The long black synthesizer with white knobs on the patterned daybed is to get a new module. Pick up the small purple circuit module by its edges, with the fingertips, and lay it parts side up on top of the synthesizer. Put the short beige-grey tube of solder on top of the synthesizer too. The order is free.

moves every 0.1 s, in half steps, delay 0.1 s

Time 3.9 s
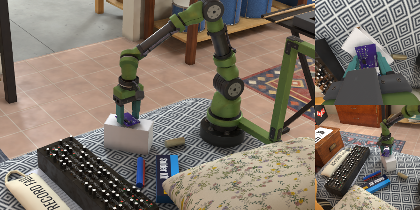C530 R484737637500600500579500562054e548639654

R444492428
R439498424499498502500
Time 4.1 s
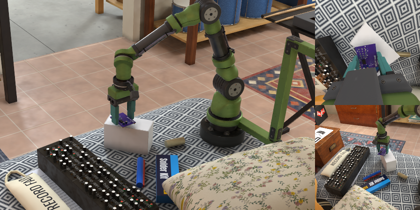C530 R479735631500600500579499562054e544641651

R438502423499496502500
R438504423
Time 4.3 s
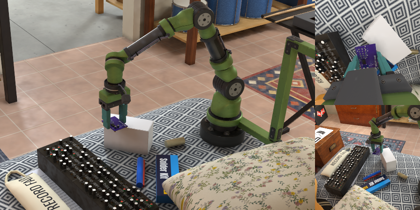C530 R472735623500600501578500563054e538644647

R438508423
R438510423499498502500
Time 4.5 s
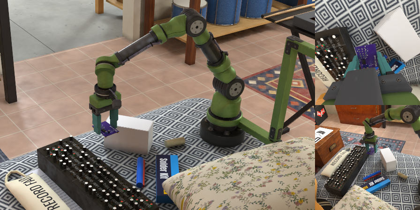C530 R465735615500600501577499563054e532649642

R439512424497496501500
R443516430
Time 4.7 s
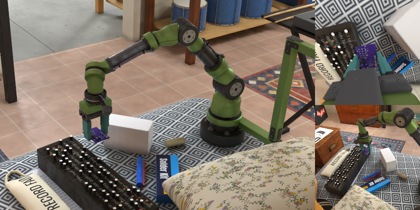C530 R456737604500600500577500564054e523660634

R457520448
R470522465
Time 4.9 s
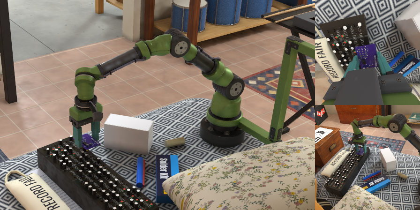C530 R452738599500600500576500565054e520664632

R484522483
R495518496
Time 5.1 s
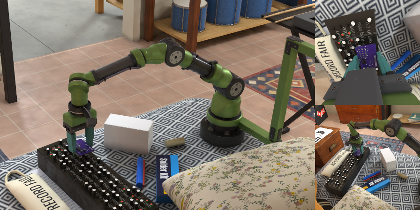C530 R448740595500600500576500565054e516670630

R500510500
hold
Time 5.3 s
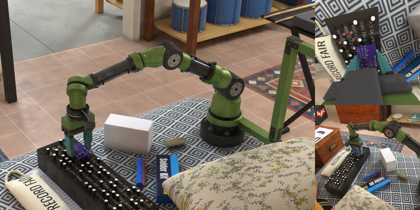C530 R448743594500600500576500565054e516671629

hold
R500500500501500498516
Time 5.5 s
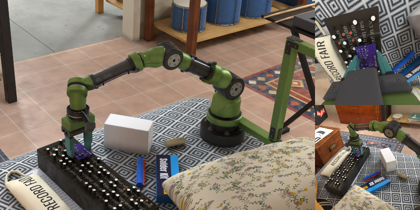C530 R448743594500600499576501565054e516671629

hold
hold
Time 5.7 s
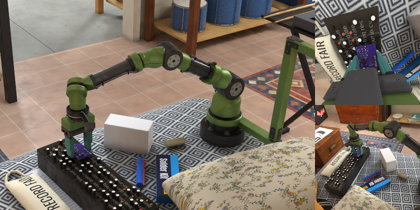C530 R448743594501600500576500565054e516671629

hold
hold
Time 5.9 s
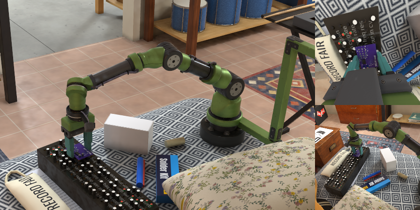C530 R448743594501600500576500565062e515672629

hold
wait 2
R504478502
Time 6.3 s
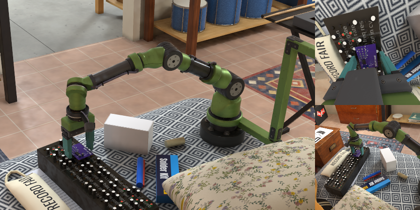C530 R448743594500600500576500565070e515672629

R512456508
R537452525500498500500
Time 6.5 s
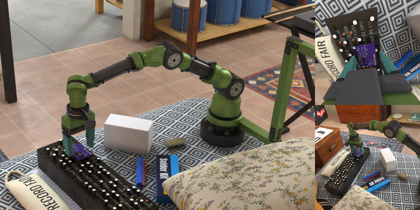C530 R448740594500600500576500565070e516671629

R562460541500496500500
R582472551498484499500
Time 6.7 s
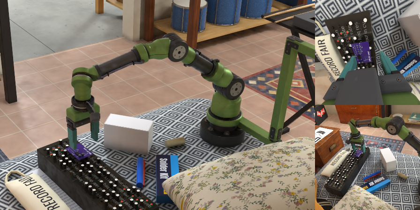C530 R453735598500600500575500566070e520665631

R591484555497470496490
R594492559496462494500
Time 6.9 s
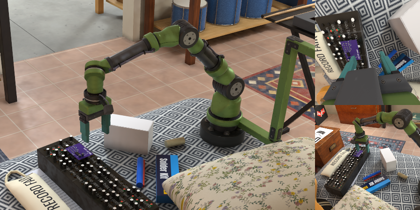C530 R463732603500600499570501571070e527655636

R593498561495456491484
R595500560495454491500
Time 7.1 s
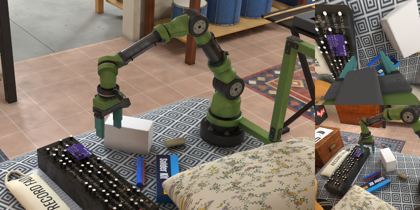C530 R473732609503600497559501581069e535647642

R595500560497452492488
R593500561498452490500
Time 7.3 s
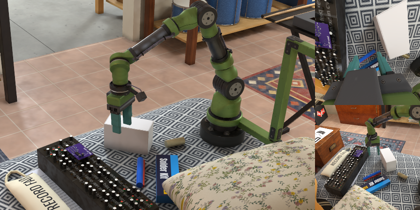C530 R483732616506600496544501590050e542642647

R593502561498452490500
R595506562500454491500
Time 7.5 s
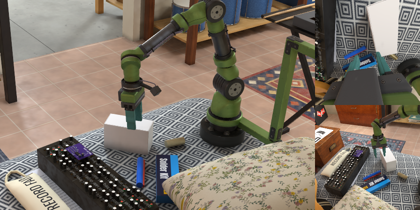C530 R494732622510599497527501596050e549639652

R595512562500454491500
R593520561501452489500
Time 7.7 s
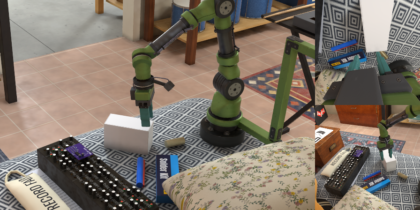C530 R504732629513599498510501599050e556636656

R589528559503452490500
R580544555502456492500
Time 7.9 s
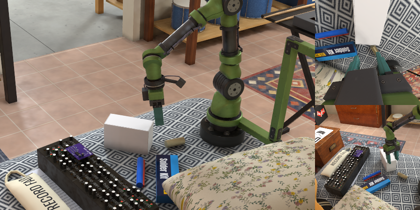C530 R514735635516599501492500600050e563635660

R568558547502462492500
R547560532503476495500
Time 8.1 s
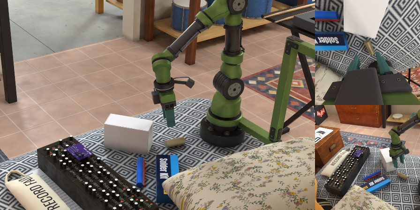C530 R523740641518598504476501597050e567634661

R523552516502490496500
R508532506
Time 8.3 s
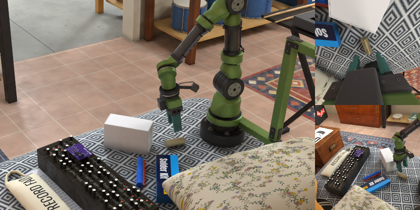C530 R527747643519598506469500595050e566634661

R502514501
hold
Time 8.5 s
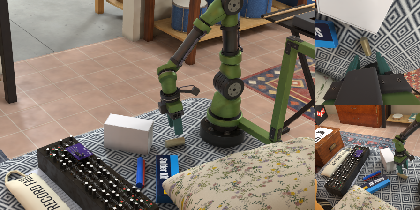C530 R528750644520598506469500595050e563635660

R500500500
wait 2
R501518498500490500500
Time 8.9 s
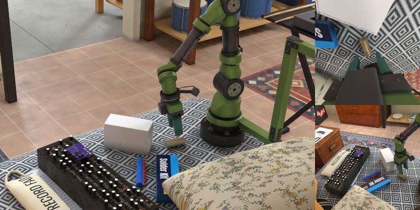C530 R527750644520598506469500595050e563635660

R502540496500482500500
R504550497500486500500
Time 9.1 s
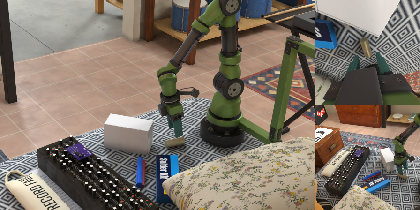C530 R528753644520598507464500593050e561635659

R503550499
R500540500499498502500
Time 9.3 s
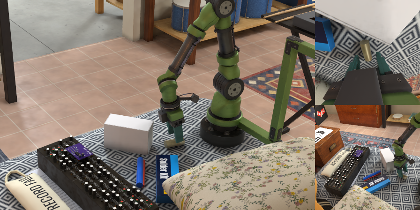C530 R528758643520598508460500592050e556636657

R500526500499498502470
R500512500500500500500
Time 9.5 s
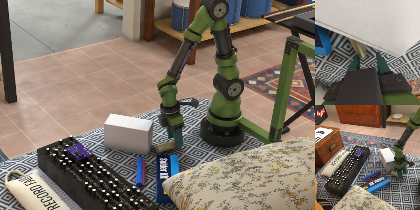C530 R528762643519598508460500592050e551638654

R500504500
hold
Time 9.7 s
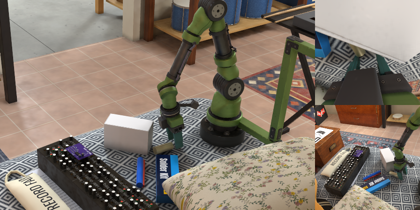C530 R528763643519598508460500592050e550638654

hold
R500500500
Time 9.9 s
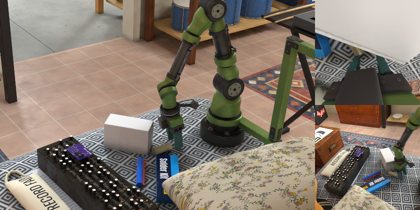C530 R528763643519598508460500592049e550638654

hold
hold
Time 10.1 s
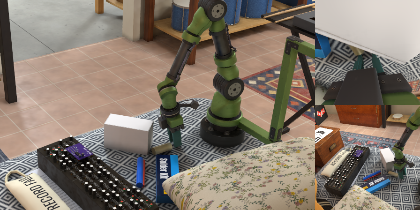C530 R528763643519598508460500592021e550638654

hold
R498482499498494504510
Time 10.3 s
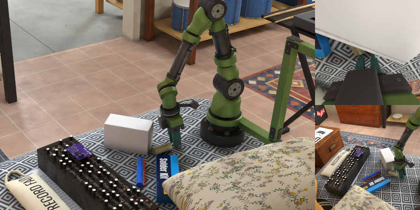C530 R528763643519598508460500592020e550638654

R496464498496490509530
R491452491493484514500
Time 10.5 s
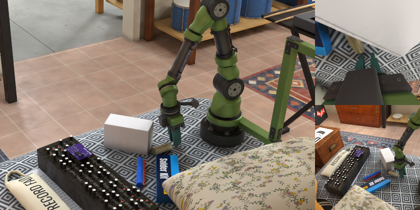C530 R528761643517598508457500590021e552637654

R484450483491480518500
R476454473489480517500
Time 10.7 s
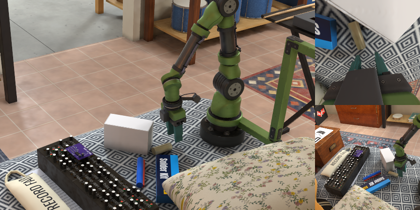C530 R526755642510599506451500587049e559635658

R470464465490480515500
R476482468493486510500
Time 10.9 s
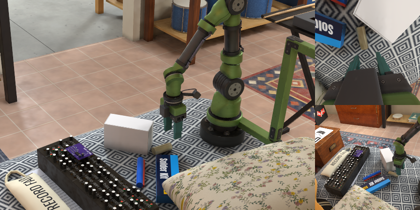C530 R523751639503600502445500584050e566634660

R484500479496494505500
R490508488
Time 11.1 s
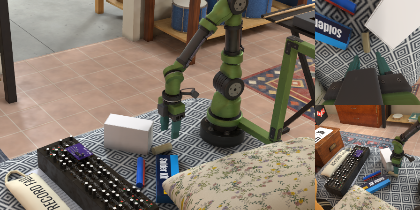C530 R521749636500600500441500581050e567634661

hold
hold
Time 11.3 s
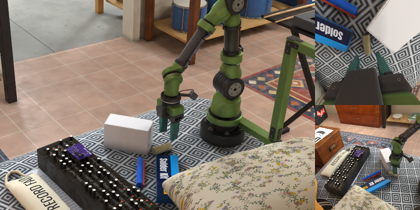C530 R520750635500600500441500581050e566634660

hold
hold
R502520501500506500500
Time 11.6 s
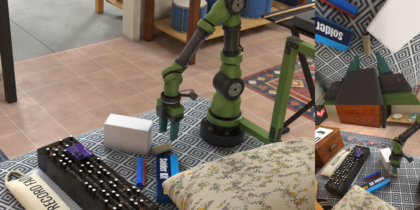C530 R520750635500600500441500581050e565634660

R503542499500512500500
R503552499500512500500
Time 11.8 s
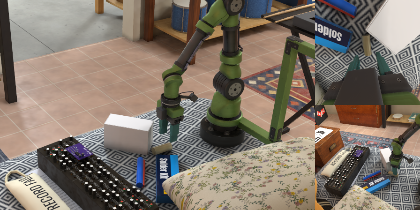C530 R520753635500600500444500583050e564635659

R503552499
R503540499500502500500
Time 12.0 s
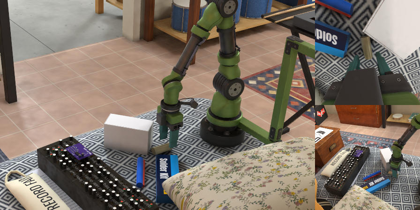C530 R521759635500600500447500585050e558636656

R500524500500502500470
R498512499
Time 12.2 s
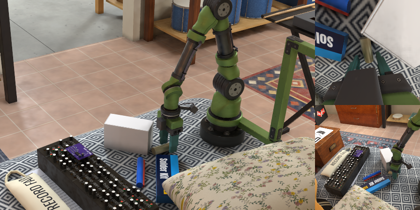C530 R521763635500600500448500585050e554637654

R500506500
hold
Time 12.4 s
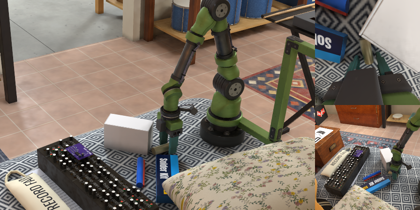C530 R521764634500600500448500585050e552638653

hold
hold
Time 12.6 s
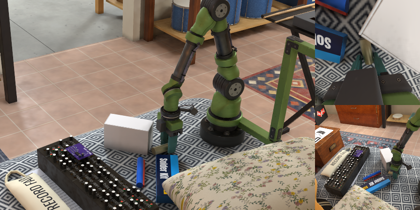C530 R521764635500600500448500585029e552638653

hold
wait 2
R498474499500498500504
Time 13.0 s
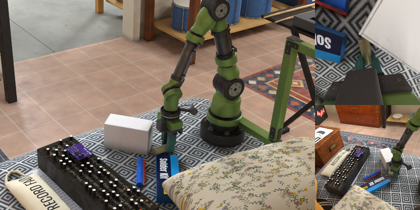C530 R521764635500600500448500585023e552638653

R498446499
R500420500
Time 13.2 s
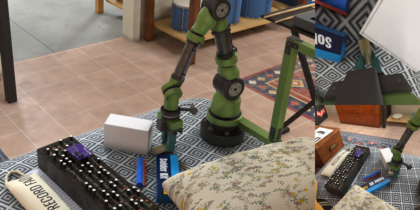C530 R521762635500600500447500585023e554637654

R500402500
R495398493500498500500
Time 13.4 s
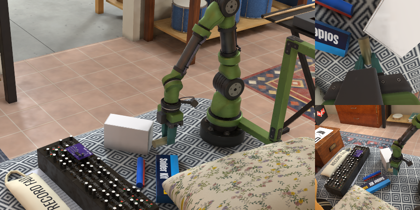C530 R521753634500600500447500585023e563635658

R486406484500494500500
R468432460501494498500
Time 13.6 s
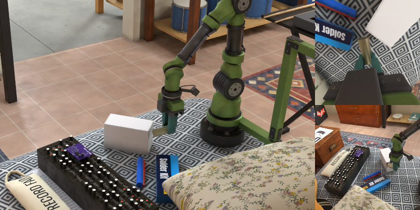C530 R520740633499600499446500584023e574634664

R447462436501494498500
R434488421500494500500
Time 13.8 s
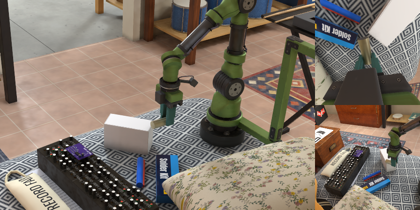C530 R515733628500600500444500583023e569634662

R430502415500494500500
R429508414499494502500
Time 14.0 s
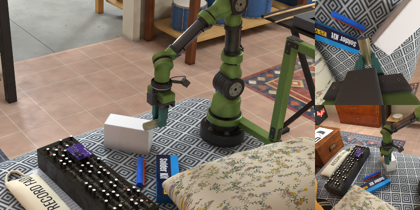C530 R510732622500600500443500582023e565635659

R429508414499494502500e416526452
R429508412499494502500
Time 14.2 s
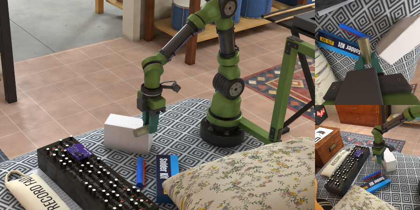C530 R502733613500600501441500581023e555637653

R427508413497496501500
R429510414497494501500
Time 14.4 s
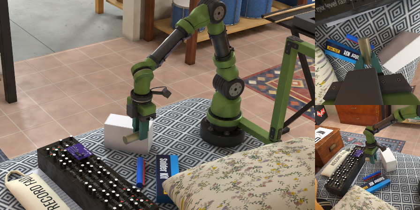C530 R494734603500600501439500579023e546640648

R429510414499494502500
R429512414499494502500
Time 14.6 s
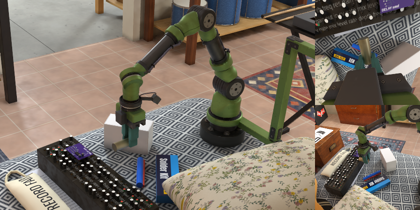C530 R486734594500600500437500578023e538645642

R430516419
R443522434499498502500
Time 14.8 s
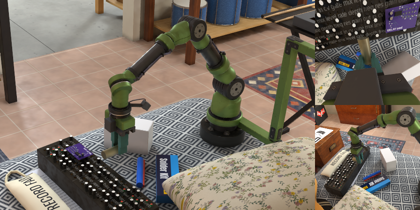C530 R478735585500600500436500577023e531652635

R459524451
R477524473
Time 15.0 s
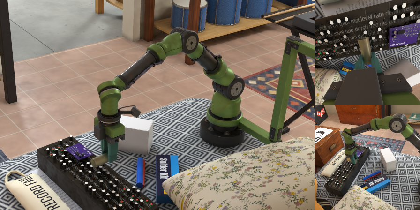C530 R472738577500600500435500576023e526660629

R491520491
R496512498
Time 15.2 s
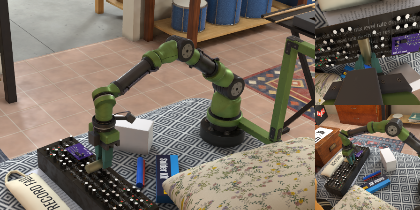C530 R469740574500600500435500576023e523664627

hold
hold
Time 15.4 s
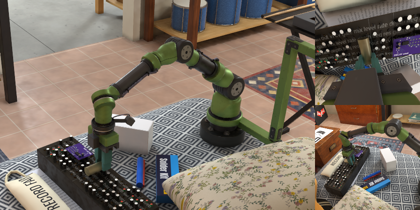C530 R469742574500600500435500576023e523665626

hold
R500500500500500500519
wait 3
